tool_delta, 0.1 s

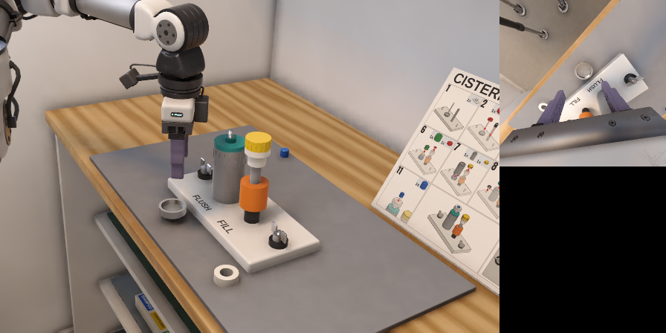R -86 464 881, 0 100 0, -1 0 100, 68. Base. Camera 595, 3 47 88, 100 -7 0

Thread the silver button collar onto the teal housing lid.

R510505541500500490500 B500500500
